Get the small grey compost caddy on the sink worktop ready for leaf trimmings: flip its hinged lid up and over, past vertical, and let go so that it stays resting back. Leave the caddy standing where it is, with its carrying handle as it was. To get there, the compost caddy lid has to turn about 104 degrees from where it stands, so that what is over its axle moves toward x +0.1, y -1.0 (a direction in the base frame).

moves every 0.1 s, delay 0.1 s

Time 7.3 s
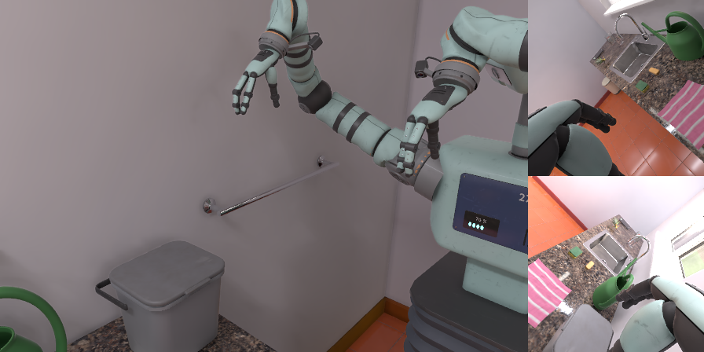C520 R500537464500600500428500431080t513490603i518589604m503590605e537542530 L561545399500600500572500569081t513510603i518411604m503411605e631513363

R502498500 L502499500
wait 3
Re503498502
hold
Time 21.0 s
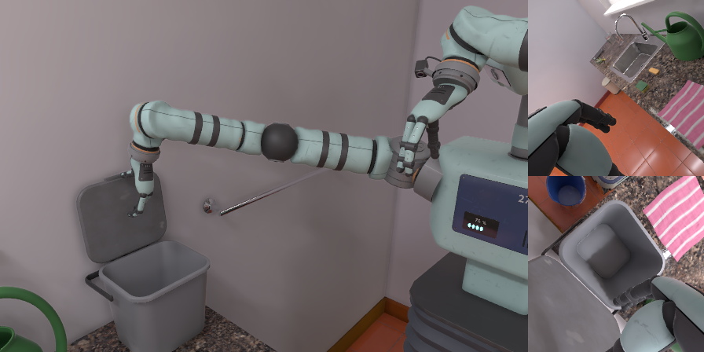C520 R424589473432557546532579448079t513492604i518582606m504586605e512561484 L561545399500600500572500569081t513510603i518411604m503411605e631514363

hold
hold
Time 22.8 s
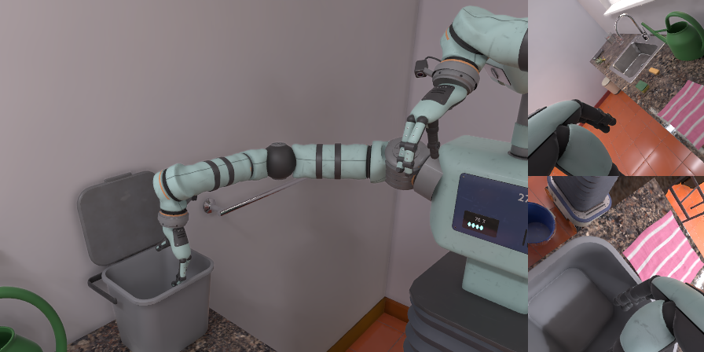C520 R450626456449580531554559439078t513492604i518582606m504585605e513577501 L561545400500600500572500569081t513510603i518411604m503411605e631513363

R517498490
R511498493
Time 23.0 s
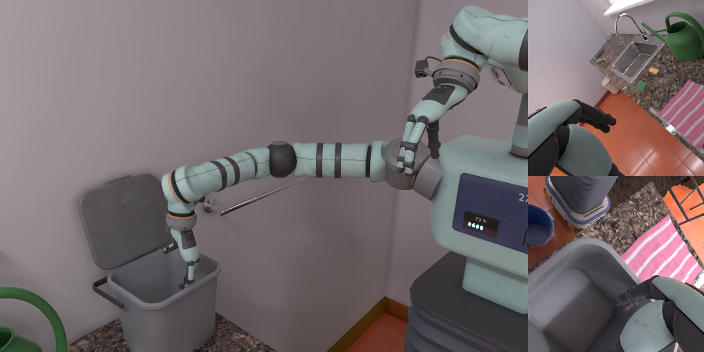C520 R453626454449580531554559439078t513492604i518582606m504585605e513577502 L561545400500600500572500569081t513510603i518411604m503411605e631513363

R506498496
hold
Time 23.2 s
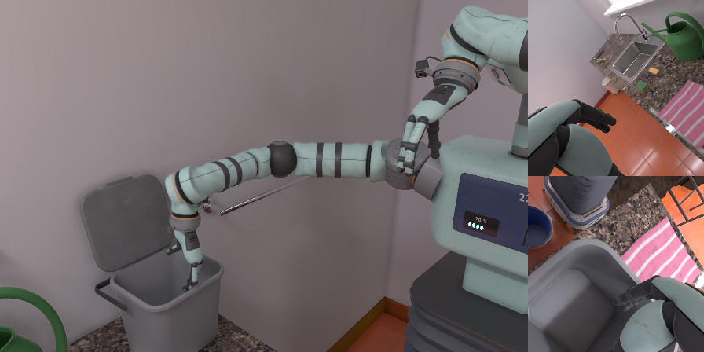C520 R455626453449580531554558439078t513492604i518582606m504585605e513577502 L561545399500600500572500569081t513510603i518411604m503411605e631513363

R502498500m499501500
hold
hold
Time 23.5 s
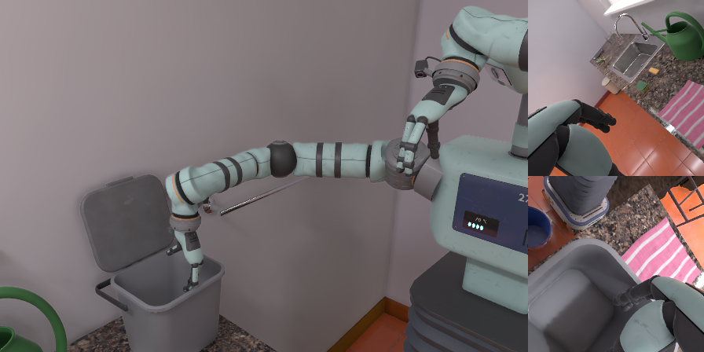C520 R455626453449580531554558439079t513492604i518582606m503586605e513577502 L561545399500600500572500569081t513510603i518411604m503411605e631513363

R502498500
R501498500m501500500
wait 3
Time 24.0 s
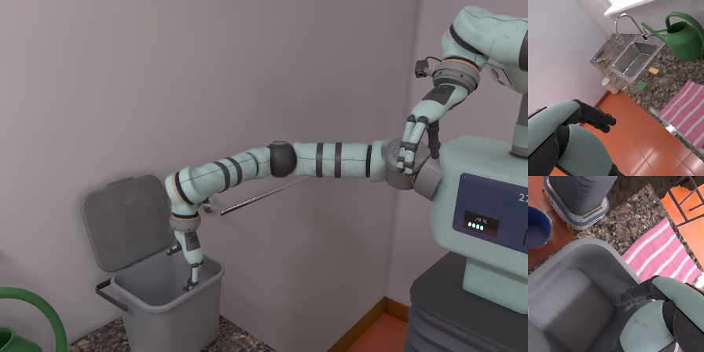C520 R454626453449580531554558439079t513492604i518582606m504586605e513577502 L561545399500600500572500569081t513510603i518411604m503411605e631513363

R499484502t500497499i500507498m500504500
R497469504
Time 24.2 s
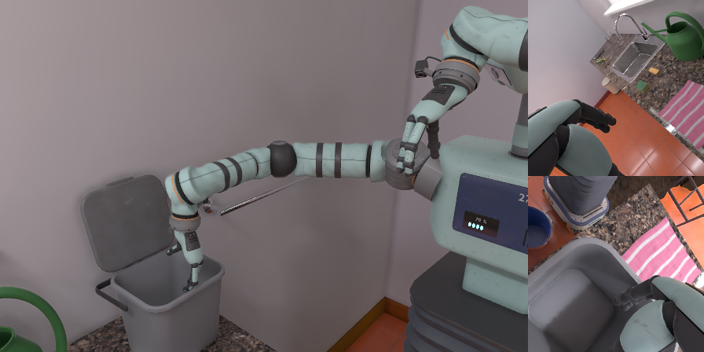C520 R454624453449580531554558440080t513492604i518583606m504586605e513576502 L561545399500600500572500569081t513510603i518411604m503411605e631513363

R502457500
R509451494
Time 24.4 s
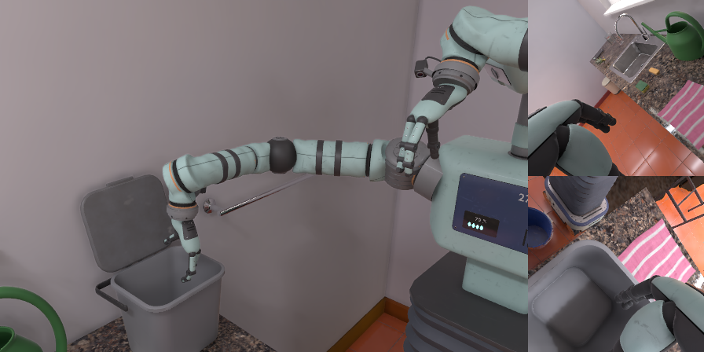C520 R454615453449580531554558439080t512490603i518589604m504589605e513572502 L561545400500600500572500569081t513510603i518411604m503411605e631513363

R519452486
R526457480
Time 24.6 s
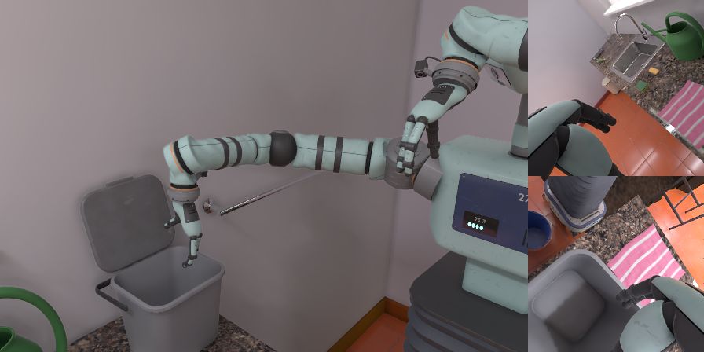C520 R457605450449580531554558439080t512490603i518589604m504590605e513568501 L561545400500600500572500569081t513510603i518411604m503411605e631513363

R531464475
R533470474
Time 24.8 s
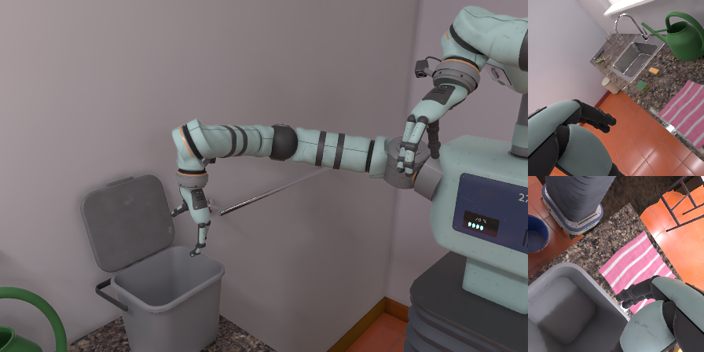C520 R463597445448580531554559440080t512490603i518589604m504590605e513564500 L561545399500600500572500569081t513510603i518411604m503411605e631513363

R528479479
R520487485
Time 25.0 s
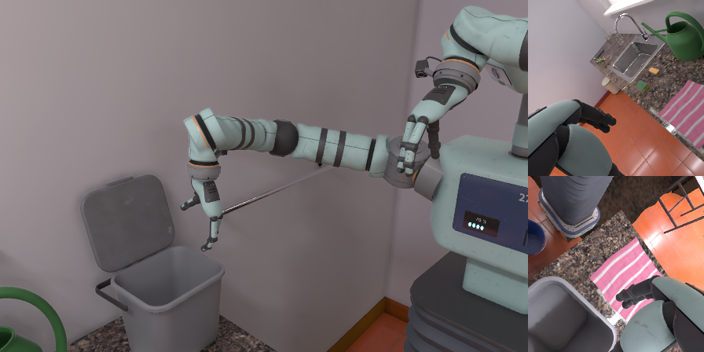C520 R470592440448580531554559440080t512490603i518589604m504590605e513561498 L561545399500600500572500569081t513510603i518411604m503411605e631513363

R510494493
R504498498
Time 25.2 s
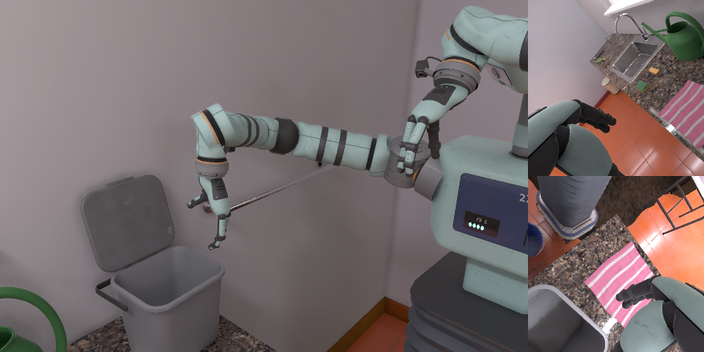C520 R472591438449580531554559440080t512490603i518589604m504590605e513561497 L561545399500600500572500569081t513510603i518411604m503411605e631513363

hold
hold
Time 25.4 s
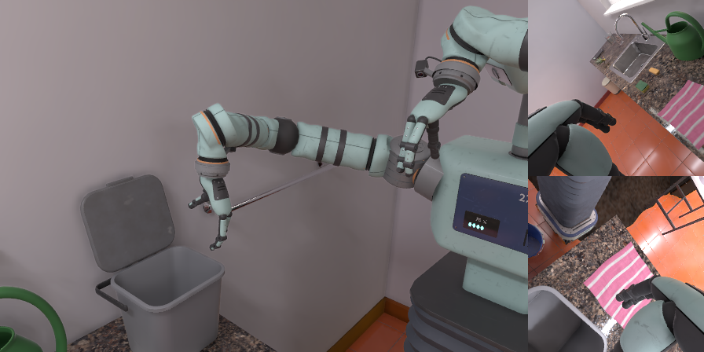C520 R472591438449580531554558440080t512490603i518589604m504590605e513561497 L561545400500600500572500569081t513510603i518411604m503411605e631513363

hold
hold
hold
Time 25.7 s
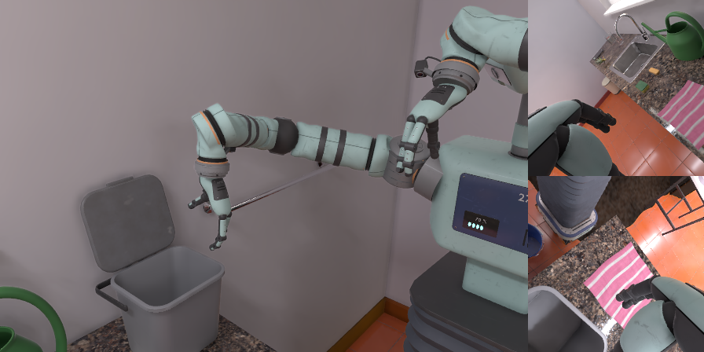C520 R472591438449580531554558439080t512490603i518589604m504590605e513561497 L561545399500600500572500569081t513510603i518411604m503411605e631513363

hold
hold
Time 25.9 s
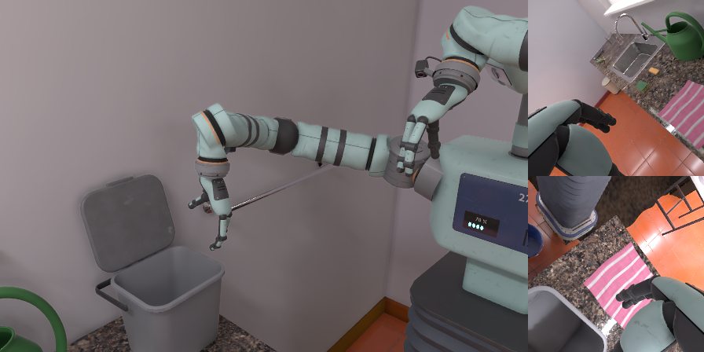C520 R472591438449580531554558439080t512490603i518589604m504590605e513561497 L561545399500600500572500569081t513510603i518411604m503411605e631513363

hold
hold
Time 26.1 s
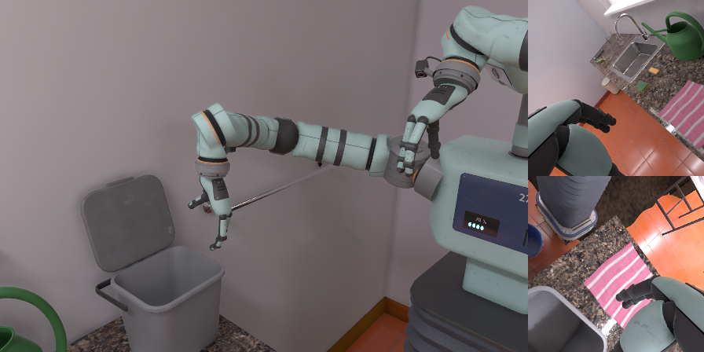C520 R472591438449580531554558439080t512490603i518589604m504590605e513561497 L561545399500600500572500569081t513510603i518411604m503411605e631513363

hold
hold
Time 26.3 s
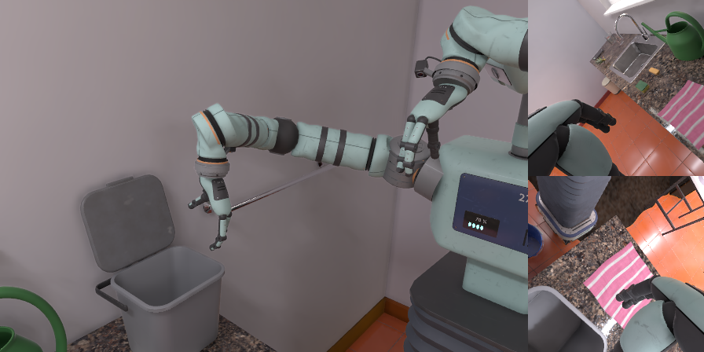C520 R472591438449580531554558439080t512490603i518589604m504590605e513561497 L561545399500600500572500569081t513510603i518411604m503411605e631513363

hold
hold
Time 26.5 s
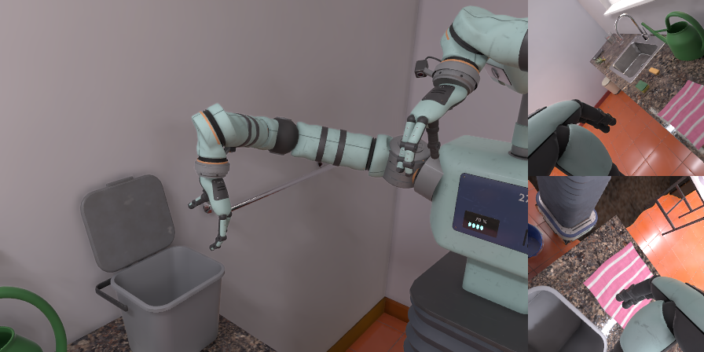C520 R472591438449580531554558439080t512490603i518589604m504590605e513561497 L561545399500600500572500569081t513510603i518411604m503411605e631513363

done
